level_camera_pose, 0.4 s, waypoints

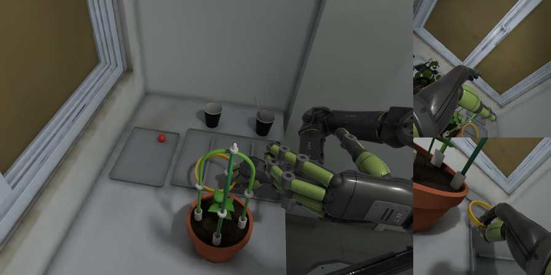R 122 724 549, -40 90 18, -82 -44 37, 1, tips 17 47 121, 23 64 128, 4 62 124, -10 38 59, -21 37 54. L 154 284 289, -40 10 91, 92 5 39, 96, tips 15 12 123, 21 -106 124, 4 -106 125, -13 -107 122, -28 -104 102. Base. Camera 781, 3 69 72, 100 -4 0
R531681387460590518418456537001t500500500i500500500m500500500r500500500l500500500 L539571322460510591592505539096t500500500i500500500m500500500r500500500l500500500 B500500500

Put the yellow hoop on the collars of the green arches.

R530645391460592502409460511000t499512494i499490498m500492496r500499501l501499501
